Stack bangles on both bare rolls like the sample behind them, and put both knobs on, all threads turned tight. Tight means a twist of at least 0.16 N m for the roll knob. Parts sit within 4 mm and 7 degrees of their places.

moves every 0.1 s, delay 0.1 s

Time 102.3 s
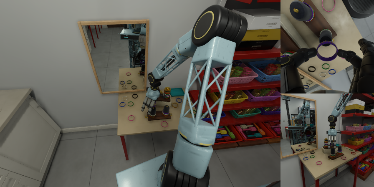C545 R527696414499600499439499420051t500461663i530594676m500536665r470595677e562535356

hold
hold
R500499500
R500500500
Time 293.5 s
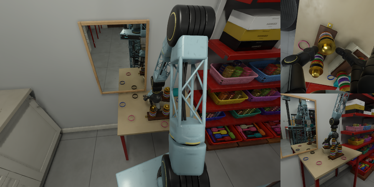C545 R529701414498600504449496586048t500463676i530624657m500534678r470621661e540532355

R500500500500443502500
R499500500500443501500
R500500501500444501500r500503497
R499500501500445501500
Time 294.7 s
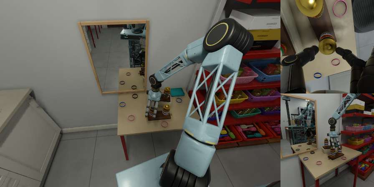C545 R528701415499600495482495402047t500464676i530625657m500534678r470624658e578546360

R500500500500471500500t500512500m500489500
Rt500508500m500493500
Rt500503499i500498501m500494498r500498502
Rt500507497i500495504m500485494r500493506
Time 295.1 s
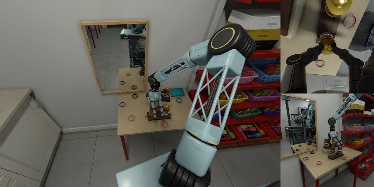C545 R528701415502600494527494404027t500475676i530625657m500525679r470625657e583549361

Rt500513494i500493506m500476490
R500499501500505500500t500514494i500492506m500476490r500492506
R500499501500523500500t500516494i500492506m500474490r500492506
R500499501500542500500i500492506r500492506
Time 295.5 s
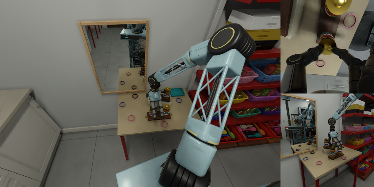C545 R528701415501600495524494403026t500475675i530618663m500524678r470618663e583549361

R500499500500552500500i500492505r500492505
R501499500500554499500i500492505r500492505
R501499500499555499500i500492505r500492505
R500499500499555500500i500492505r500492505e479488496
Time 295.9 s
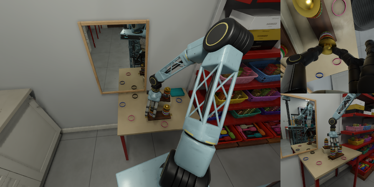C545 R528701415498600496450495414025t500475675i530607670m500523677r470607670e572542359

R501499500499555500500t500517494i500492505r500492504
R500499500499555500500
R500500500499555499500
R500500499500555499500i500499500m500476491r500496501
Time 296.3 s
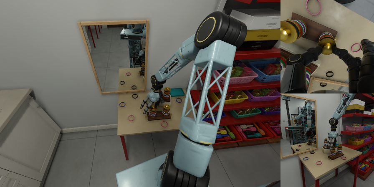C545 R529701415495600498406495466025t500474676i530599675m500523677r470598675e564538358

R500500499500555500500
R500500499500556500500
R500500499500556500500t500518493i500498501m500478491
R499500499500555500500
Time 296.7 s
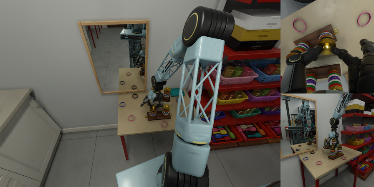C545 R529701415496600502411495545025t500474676i530598675m500522677r470594676e551534357

R499500499500555500500
R499499499500556500500
R498499499500557499500
R498499500500557499500
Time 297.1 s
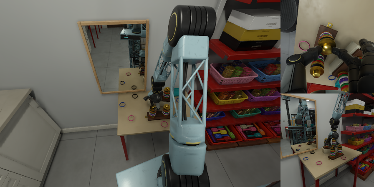C545 R529701414498600504470496595024t500474676i530596676m500522677r470594676e537532355

R498499500501558499500
R498499501501555499500
R499500501501547499500
R500500501501537500500
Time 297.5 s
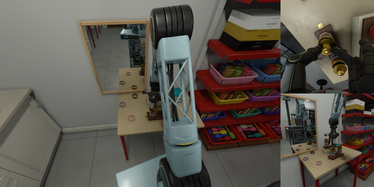C545 R529701414503600503556496583024t500475675i530596676m500522677r470594676e518533354

R500500500501527499500
R501500499500518499500
hold
hold
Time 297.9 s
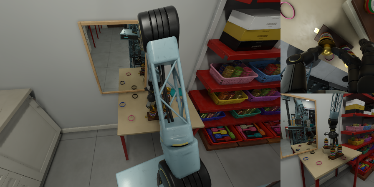C545 R528701415504600503580495560023t500475675i530596676m500522677r470594676e513534354

R502500499500500500500
hold
hold
Rt500510497m500486496
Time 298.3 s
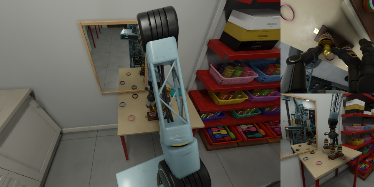C545 R528701415504600503581495558023t500475675i530596676m500522677r470594676e513534354

Rt500502499m500498499
Rt500499500m500501500
hold
Rt500500499m500501500
Rt500500499m500501500
Rt500497500i500504498m500505500r500504498
R500500499t500492500i500515492m500508500r500516492
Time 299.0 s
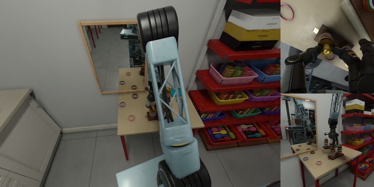C545 R528701414504600503581495558030t500472675i530596676m500525678r470595676e513534354

Rt500487500i500517490m500511500r500520489
Rt500490500i500516490m500509500r500516490
Rt500495500i500513490r500515489
Ri500512491
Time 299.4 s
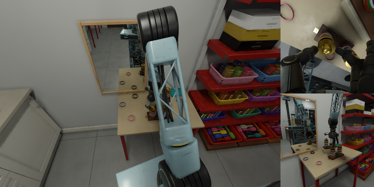C545 R528701414504600503581495558051t500461675i530616665m500535678r470615664e513534353

R500496500t500498500i500509493m500504500
R500486500t500494500m500507500r500505497
R500473500t500491500m500509500
R500460500i500501499
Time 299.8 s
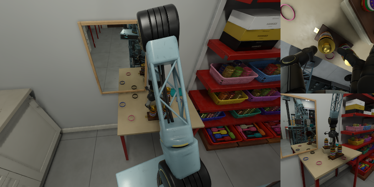C545 R528697414504600503581495558059t500458675i530623658m500540678r470623658e513532352

R500454500
R500453501
R500458501
R500466501t500500501
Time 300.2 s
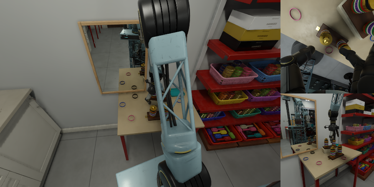C545 R528679414504600503581495558070t500452675i530623659m500545678r470624657e514524339

R500477500
hold
R500498501
hold
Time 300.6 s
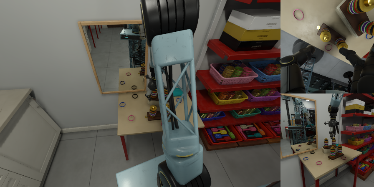C545 R528671414504600503581495558070t500452676i530623659m500545678r470624657e515519332

R500500500
hold
hold
hold
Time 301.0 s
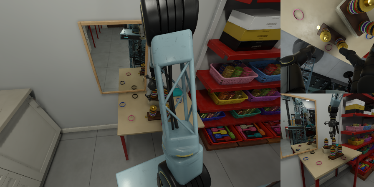C545 R528671414504600503581495558070t500452676i530623659m500545678r470624657e515520333

hold
hold
hold
hold
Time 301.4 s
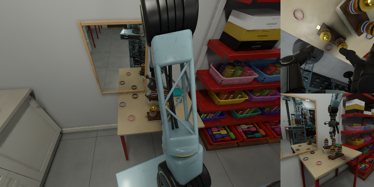C545 R528671414504600503581495558070t500452676i530623659m500545678r470624657e515520333

done
